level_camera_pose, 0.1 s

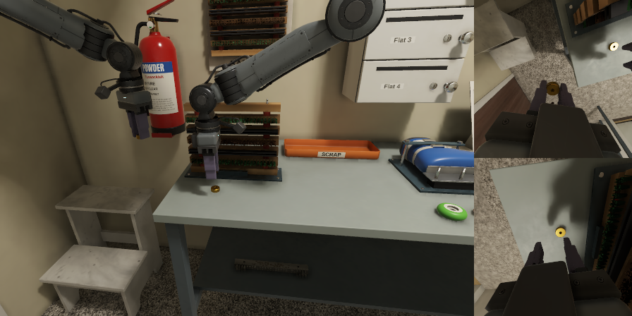R -80 324 628, 2 100 -3, 5 2 100, 43. L -289 223 685, 0 100 0, 79 0 -62, 26. Base. Camera 402, -1 41 91, 100 3 0
R480581407502600497505502600043 L428556421500600500579500438026 B500500500

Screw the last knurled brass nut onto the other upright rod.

R481584410501600499479501598043 L428556421500600500579500438012
